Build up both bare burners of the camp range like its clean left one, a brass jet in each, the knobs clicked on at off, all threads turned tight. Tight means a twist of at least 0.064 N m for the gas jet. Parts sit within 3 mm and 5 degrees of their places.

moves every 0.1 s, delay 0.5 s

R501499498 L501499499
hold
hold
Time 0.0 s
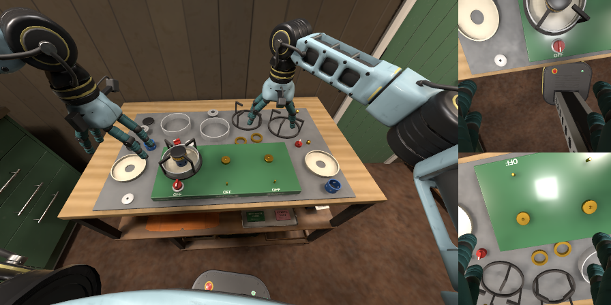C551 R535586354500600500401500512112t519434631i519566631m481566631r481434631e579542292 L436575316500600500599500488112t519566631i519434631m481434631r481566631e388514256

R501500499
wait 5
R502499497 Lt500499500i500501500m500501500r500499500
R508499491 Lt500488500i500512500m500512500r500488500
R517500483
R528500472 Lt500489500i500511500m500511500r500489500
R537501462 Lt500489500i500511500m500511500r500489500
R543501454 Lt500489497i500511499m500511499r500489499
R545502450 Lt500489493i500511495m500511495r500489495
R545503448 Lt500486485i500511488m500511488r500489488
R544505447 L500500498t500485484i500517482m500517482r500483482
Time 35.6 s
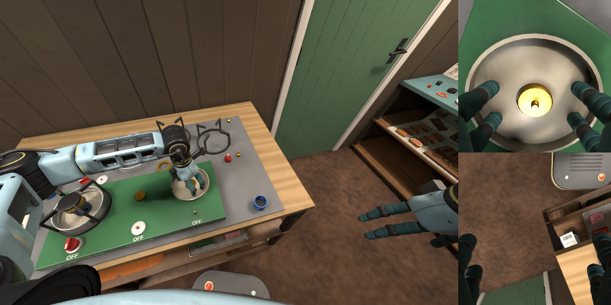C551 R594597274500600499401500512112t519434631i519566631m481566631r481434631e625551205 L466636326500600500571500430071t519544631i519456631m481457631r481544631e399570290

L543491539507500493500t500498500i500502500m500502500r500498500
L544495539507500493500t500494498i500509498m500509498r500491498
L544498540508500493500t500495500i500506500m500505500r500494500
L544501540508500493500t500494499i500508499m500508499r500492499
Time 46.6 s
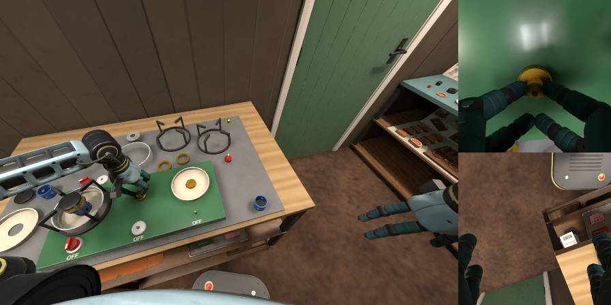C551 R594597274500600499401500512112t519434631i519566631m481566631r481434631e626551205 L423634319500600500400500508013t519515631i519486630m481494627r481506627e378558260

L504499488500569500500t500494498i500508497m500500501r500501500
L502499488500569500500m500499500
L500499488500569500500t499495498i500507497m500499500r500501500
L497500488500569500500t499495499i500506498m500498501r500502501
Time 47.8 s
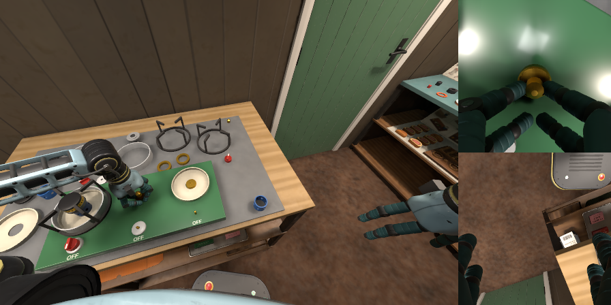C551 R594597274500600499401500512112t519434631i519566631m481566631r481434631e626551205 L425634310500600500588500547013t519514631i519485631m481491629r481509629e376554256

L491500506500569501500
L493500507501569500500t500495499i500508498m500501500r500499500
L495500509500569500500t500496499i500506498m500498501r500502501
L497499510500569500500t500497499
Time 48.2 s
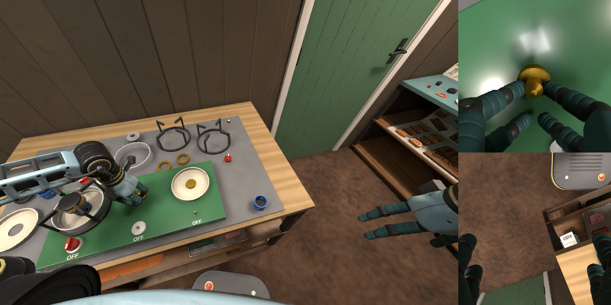C551 R594597274500600499401500512112t519434631i519566631m481566631r481434631e626551205 L421634310500600500594500465014t519514631i519484631m481489629r481511630e376552254

L499499510500569500500i501504498m500497501r500503501
L501500508501557500500t500498499i501504499m500497501r500503501
L501500504501534500500i501503499m500497501r500503501
hold
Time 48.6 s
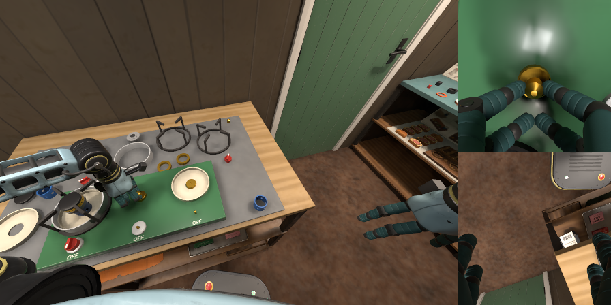C551 R594597274500600499401500512112t519434631i519566631m481566631r481434631e626551205 L419634312500600500536500407013t519514631i519484631m481492628r481509629e376553255

Lt500496499i501506498m500501500r500499500
Lt500495499i501508498m500503499r500497499
Lt500494498i501509497m500504498r500496498
Lt500495498i501508498m500503499r500497499
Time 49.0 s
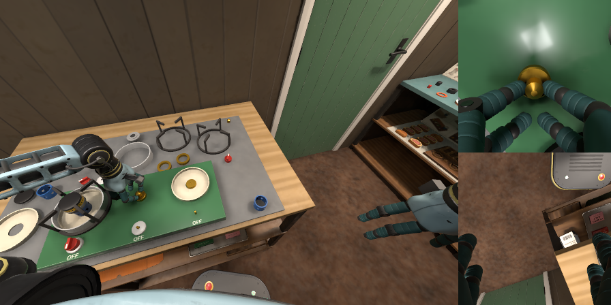C551 R594597274500600499401500512112t519434631i519566631m481566631r481434631e626551205 L419634316500600500467500406014t519515631i519484631m481489629r481512630e376554256

Lt500496498i501506498m500500501r500501500
L501499499t500497499i501504498m500497501r500503501
Lt500498500i501504499
Li501504499
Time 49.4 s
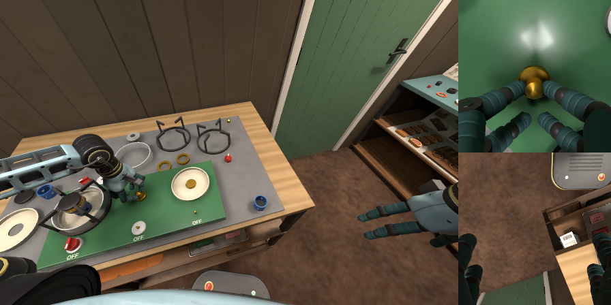C551 R594597274500600499401500512112t519434631i519566631m481566631r481434631e626551205 L419634316500600500465501406013t519514631i519485631m481490629r481510629e376554256

Lt500496499i501506498m500501500r500499500
Li501505498m500501500r500499500
Li501504499m500500501r500500501
Lt500498499i501503499r500501500
Lt500499500i500501500m500499500
L501499498500496500500t500501500i500499500
L500500495500477500500t500503500i500497500m500497499r500503500
L500500491500454500500t500505500i500495500m500495500r500505500
L500500489500438500500t500506500i500494500m500493501r500507501
L501499488500432500500t500504500i500497500m500494501r500506501
L504499489500431500500m500495501r500505501
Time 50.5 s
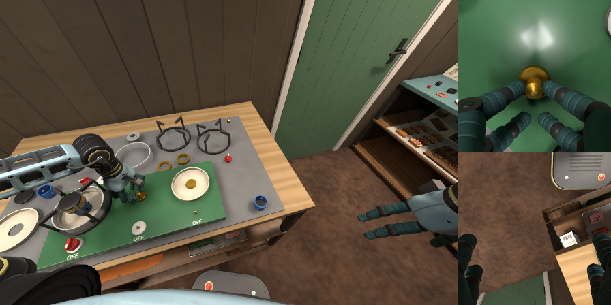C551 R594597274500600499401500512112t519434631i519566631m481566631r481434631e626551205 L419634316500600500465501406015t519515632i519484631m481489630r481512630e377554256

L506499490500431500500
L508500492500431499500t500499500
L509500493500431499500
L510500495500431499500
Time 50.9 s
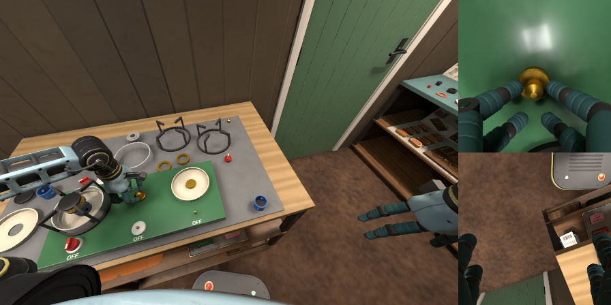C551 R594597274500600499401500512112t519434631i519566631m481566631r481434631e626551205 L419634313500600501519501402025t519521632i519479631m481484630r481517630e376553255

L511500498500431500500
L511499501500431500500
L511499503500431500500
L509499504500431499500
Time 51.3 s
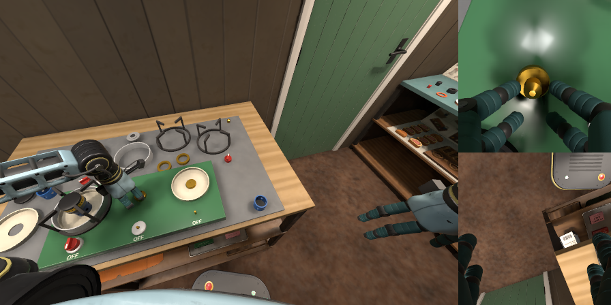C551 R594597274500600499401500512112t519434631i519566631m481566631r481434631e626551205 L421634310500600501587500450026t519521632i519479631m481480631r481520631e376552254

L508500506500431499500
L506500508500431499500
L504500509500431500500
L502500510500431500500
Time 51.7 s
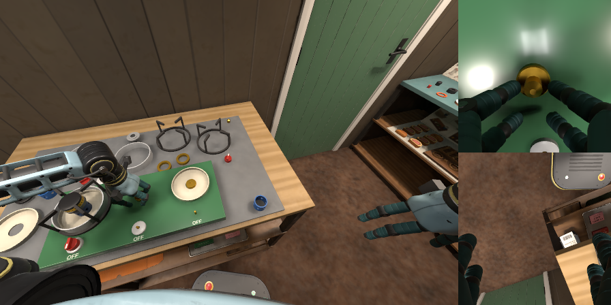C551 R594597274500600499401500512112t519434631i519566631m481566631r481434631e626551205 L425634310500600500591500542026t519521632i519479631m481480631r481521631e376555256

L500500510500431500500
L498499509500431500500
L496499508500431500500
L493499507500431500500e501498504
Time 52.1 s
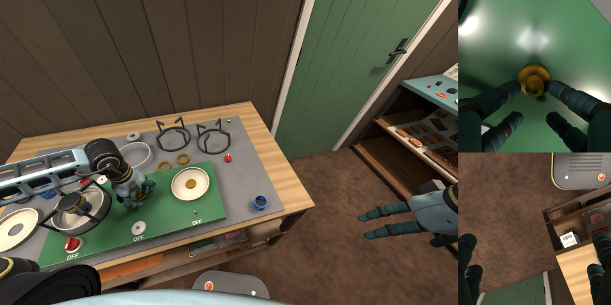C551 R594597274500600499401500512112t519434631i519566631m481566631r481434631e626551205 L428634312500600500538499593026t519521632i519479631m481480631r481521631e377558259

L491499506500431500500
L489499505500431500500
L489500502500431499500t500494500i500505500m500504501r500496501
L489500500500431499500
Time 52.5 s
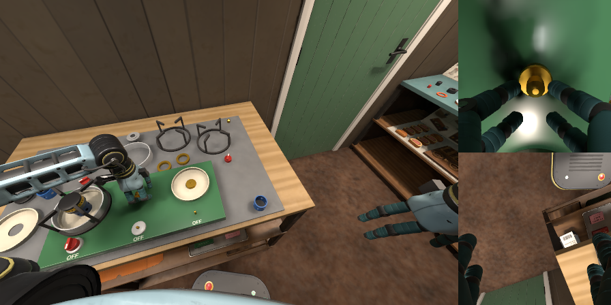C551 R594597274500600499401500512112t519434631i519566631m481566631r481434631e626551205 L427634316500600500445500584026t519521632i519479631m481480631r481521631e378560261

L490500498500435500500i500505500m500504500r500496500
L493499498500455500500t500497499i500503499m500502499r500498499
L498500498500482500500t500495497i500506497m500506497r500494497
L503499500500517500500t500498499i500502500m500502500r500498500
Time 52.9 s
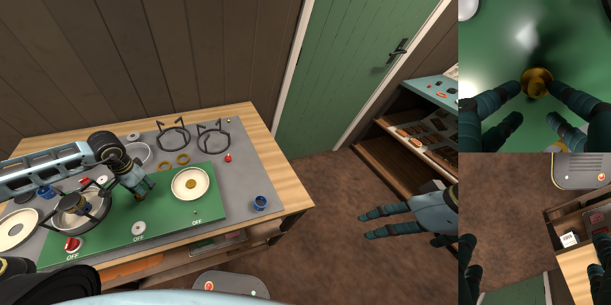C551 R594597274500600499401500512112t519434631i519566631m481566631r481434631e626551205 L424634318500600500401500514024t519520632i519479631m481480631r481520631e378559261

L508499501500545500500t500496499i500503500m500503500r500497500
L511499500501562500500t500493498i500508498m500507498r500493498
L511499498501568500500t500488496i500514495m500512495r500488495
L511499496501569500500t500489496i500512495
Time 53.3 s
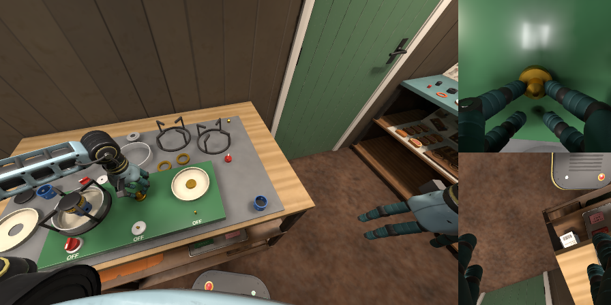C551 R594597274500600499401500512112t519434631i519566631m481566631r481434631e626551205 L421634318500600500410500457016t519516632i519484631m481484631r481516631e378558259

L511499494500569500500t500491497i500509496m500503498r500496498
L510499492500569500500t500494498i500506498m500498501r500501501
L509499491500570500500t499495498i500504498m500496501r500504501
L507499489501570500500t499496499i500503499m500496502r500505502
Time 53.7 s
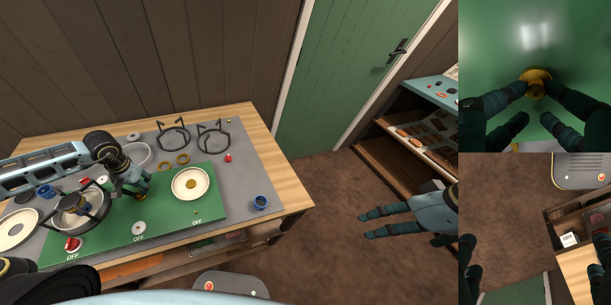C551 R594597274500600499401500512112t519434631i519566631m481566631r481434631e626551205 L424634319500600500400500508014t519516631i519486631m481490629r481511629e378559260

L505499488501569500500i500502499m500496502
L502500488500569500500i500504499m500498501r500502501
L499500488500569501500t500495498i500505498m500501500r500499500
L496500488500569500500m500501500r500499500
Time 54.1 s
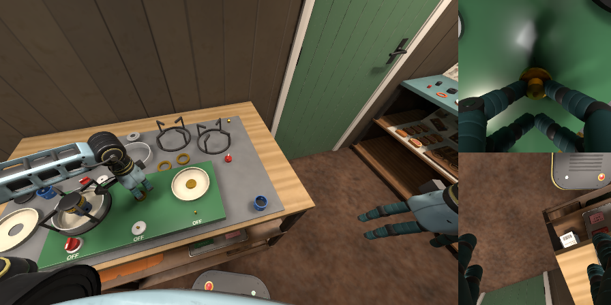C551 R594597274500600499401500512112t519434631i519566631m481566631r481434631e626551205 L427634317500600500440500580013t519515631i519486631m481492628r481507628e378560261

L493499490500569500500t500497499i500504499m500499500r500501500
L491499492500569500500
L490499494500569500500
L490500496501569500500i500505498
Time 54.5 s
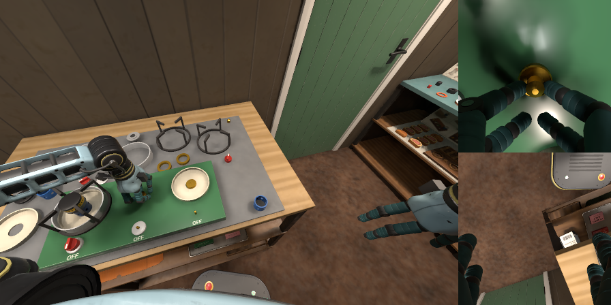C551 R594597274500600499401500512112t519434631i519566631m481566631r481434631e626551205 L428634313500600500522500598014t518515631i519485631m481489630r481511629e377558259

L489500498501569500500t500497499i500506498m500501500r500499500
L489500501500569500500
L490499504500569500500i500507497m500502499
L491499506500569500500i500507498
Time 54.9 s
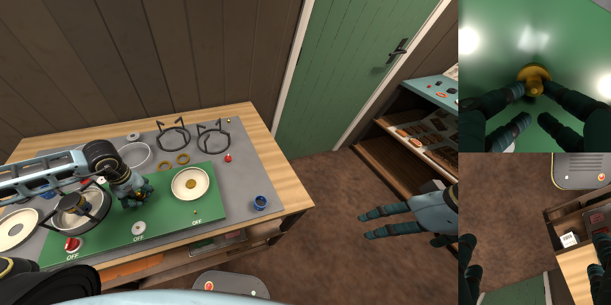C551 R594597274500600499401500512112t519434631i519566631m481566631r481434631e626551205 L425634310500600500588500548014t519514631i519484631m481489630r481512629e376555256

L493500507501569500500i500506498m500500499
L495500509501570500500m500499500
L498499510500570500500
L500499510500569501500i500507498m500500501
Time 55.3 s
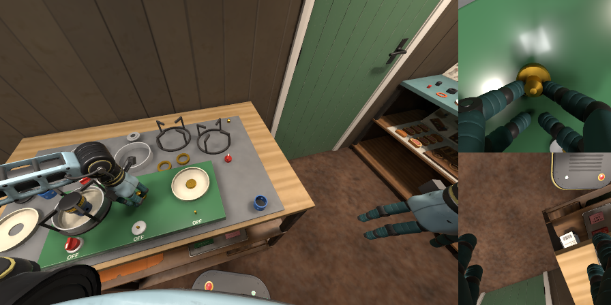C551 R594597274500600499401500512112t519434631i519566631m481566631r481434631e626551205 L422634310500600500594500465014t519514631i519484631m481489630r481511629e376552254

L501499510500565501500i500508497m500501500r500499499
L502499506501545500500t500497499
L502499503500523500500i500507498
hold
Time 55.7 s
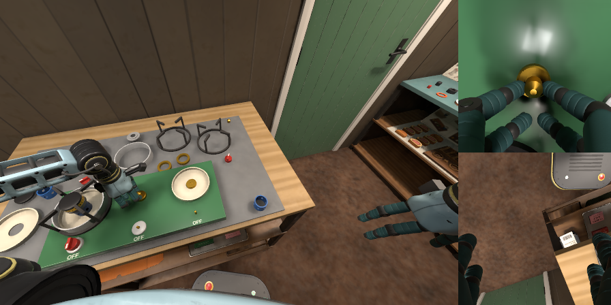C551 R594597274500600499401500512112t519434631i519566631m481566631r481434631e626551205 L419634312501600500535500406014t518514631i519484631m481489629r481511629e376553255

hold
Lt500496499i500508497m500501500
Lt500497499i500506498
Lt500499500i500502499
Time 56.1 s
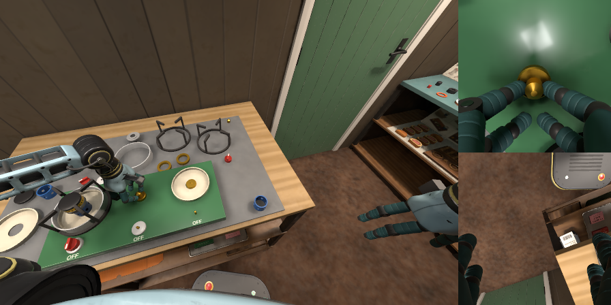C551 R594597274500600499401500512112t519434631i519566631m481566631r481434631e626551205 L419634315500600500467500406014t518514631i519485631m481490629r481510629e377555256

L501499498500496500500t500501500i500499500m500498500r500501500
L500499495500476500500t500503500i500496500m500496500r500504500
L500500491500454500500t500505499i500495500m500494500r500505500
L500500489500438500500t500504500
L501500488500433500500t500503500m500494501r500505501
L504499489500431500500m500495501r500505502
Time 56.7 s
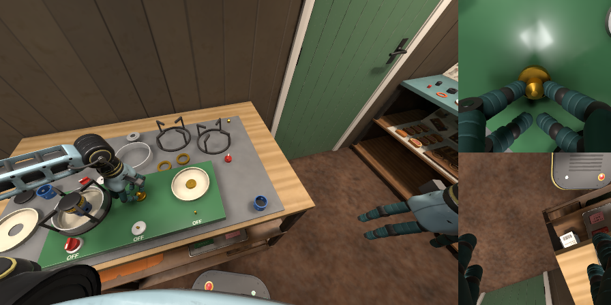C551 R594597274500600499401500512112t519434631i519566631m481566631r481434631e626551205 L419634316500600500465500406014t518515631i519484631m481491629r481510628e377555256

L506499490500431500500m500495502r500505502
L508499492500431500500r500504501
L509500493500431500500r500503501
L510500495500431500500
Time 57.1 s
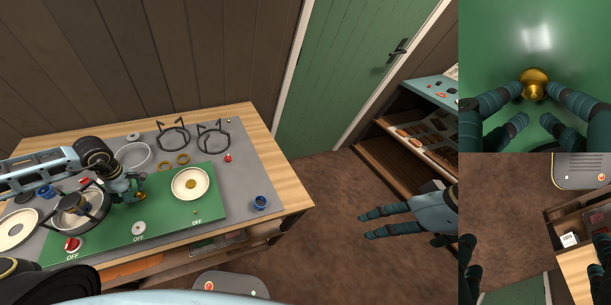C551 R594597274500600499401500512112t519434631i519566631m481566631r481434631e626551205 L419634313500600500519500402024t518520631i519480631m481485629r481514629e376553255

L511500497500431500500m500499500
L511500500500431500500
L511500503500431500500
L509499505501431500500
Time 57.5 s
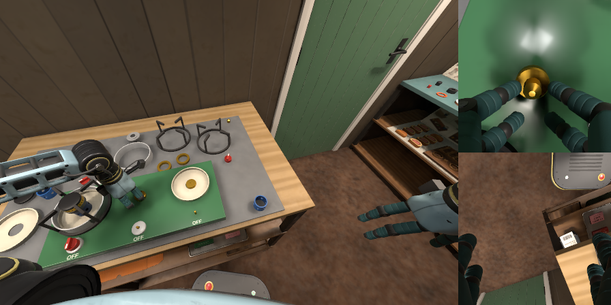C551 R594597274500600499401500512112t519434631i519566631m481566631r481434631e626551205 L421634310500600500587500450025t518521631i519479631m481480631r481519630e376553255

L508499507501431500500
L506499508500431500500
L504500509500431499500
L502500509500431500500
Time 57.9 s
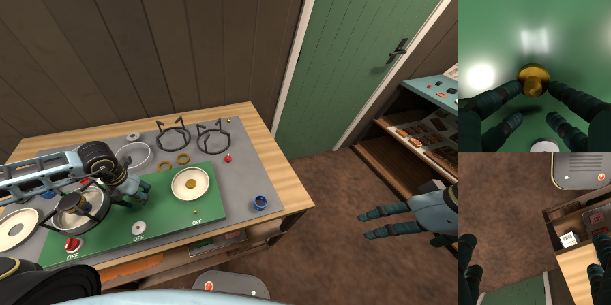C551 R594597274500600499401500512112t519434631i519566631m481566631r481434631e626551205 L425634309500600500595500532025t518521631i519479631m481479631r481520631e376555256

L500500510500431500500
L497499510500431500500
L495499509500431500500
L493499507500431500500
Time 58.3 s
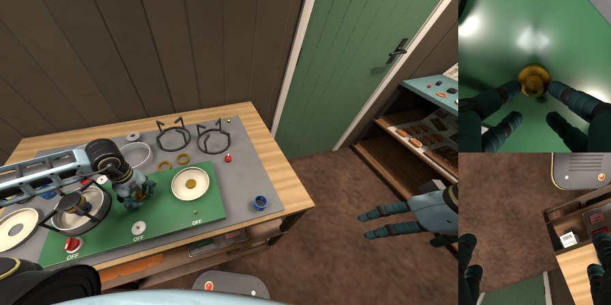C551 R594597274500600499401500512112t519434631i519566631m481566631r481434631e626551205 L428634313500600500528500596025t518521631i519479631m481479631r481521631e377559259

L492500506500431500500
L490500504500431500500
L490500502500431500500t500495500i500505500m500505500r500495500
L489500500500431500500
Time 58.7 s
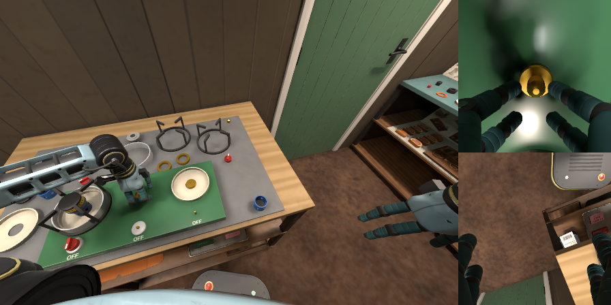C551 R594597274500600499401500512112t519434631i519566631m481566631r481434631e626551205 L427634316500600500455500589025t518521631i519479631m481479631r481521631e378562260

L489499498501435500500t500495500m500505500
L492499497500455500500t500499499i500501499m500502499r500499499
L498499498500481500500t500496498i500505498m500506498r500495498
L503499500500517500500t500493497i500511496m500510496r500489496
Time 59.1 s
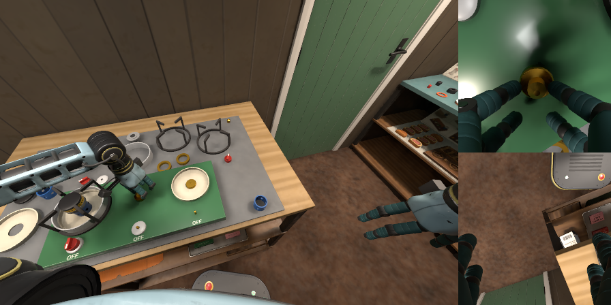C551 R594597274500600499401500512112t519434631i519566631m481566631r481434631e626551205 L424634318500600500403500525025t518521631i519479631m481479631r481520631e378561260

L508500501500545500500t500491497i500513495m500512495r500487495e502503506
L510500500500562500500
L511499499500568500500t500490497i500512496m500507498r500493498
L511499496501569500500r500495498
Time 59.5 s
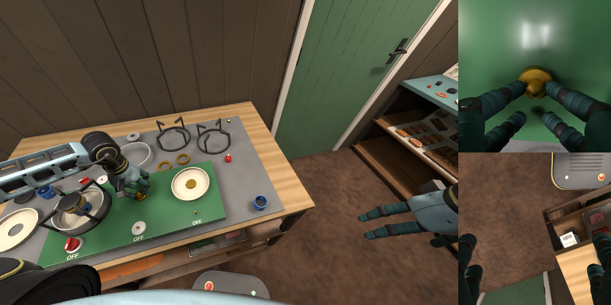C551 R594597274500600499401500512112t519434631i519566631m481566631r481434631e626551205 L421634318500600500410500457017t518517631i519484631m481484631r481516631e378559259

L511499494501569500500
L510500492500569500500i500512495m500505498
L508500491500569500500t500491497i500511496m500504498r500496499
L506500489500569500500t500492497i500510496m500502499r500498499
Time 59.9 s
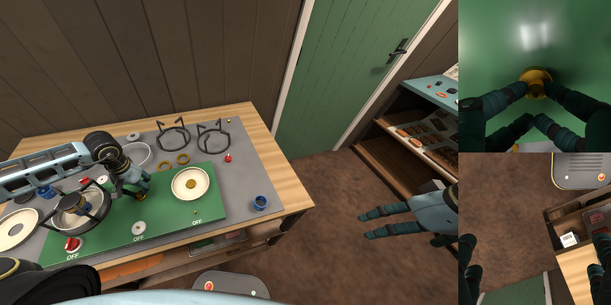C551 R594597274500600499401500512112t519434631i519566631m481566631r481434631e626551205 L424634319500600500400500508013t518515630i519486630m481493627r481506627e378560260

L504500488500569500500i500509496
L502500488500569500500t500493498i500508497m500501500r500499500
L500500488500569500500t500494498
L497500488500569500500r500499500
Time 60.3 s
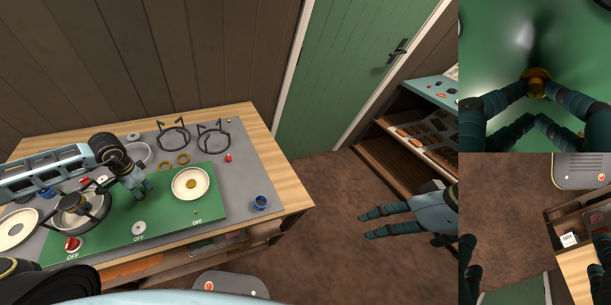C551 R594597274500600499401500512112t519434631i519566631m481566631r481434631e626551205 L427634317500600500441500581013t519515631i519486630m481494628r481506627e378561261

L495500489500569500500i500508497m500500499r500500499
L493499491500569500500t499495499m500499500
L492500492500569500500t499496499i501507498r500501500
L491500495500569500500t499496499i501509497m500501500r500499500
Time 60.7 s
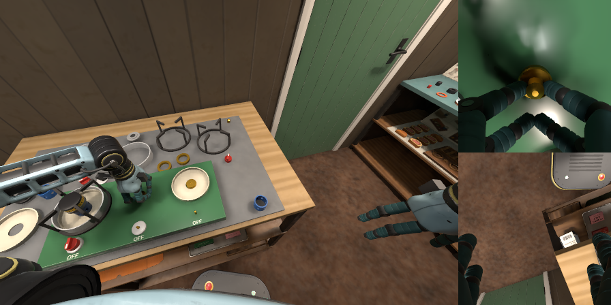C551 R594597274500600499401500512112t519434631i519566631m481566631r481434631e626551205 L428634313500600500522500598013t519515630i519485630m481493628r481507628e378559259

L490500497500569500500t500495498i501509497
L490500500500569500500t500496499i501509497r500499500
L490500502500569500500t500497499i501508497m500499500r500501500
L491500504500569500500t500498499i501507497m500498500
